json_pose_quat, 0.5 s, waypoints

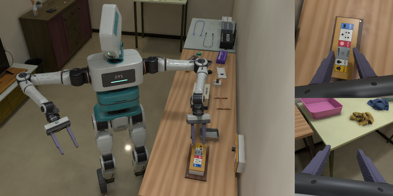R 476 -348 235, 79 29 -54, 35 -94 0, 70. L 542 368 133, 43 -10 -90, -23 -97 0, 48. Base. Camera 1629 -242 1339, -78 22 -59, 28 96 -2
{"right": {"position": [0.476, -0.348, 0.235], "rotation": [0.084, -0.864, -0.156, -0.472], "gripper": 0.070}, "left": {"position": [0.542, 0.368, 0.133], "rotation": [0.025, 0.968, -0.116, 0.223], "gripper": 0.048}, "base": [0.000, 0.000, 0.000]}

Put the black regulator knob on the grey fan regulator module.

{"right": {"position": [0.476, -0.348, 0.234]}, "left": {"position": [0.483, 0.382, 0.158], "rotation": [-0.029, 0.950, 0.092, 0.297]}, "base": [0.000, 0.000, -0.001]}
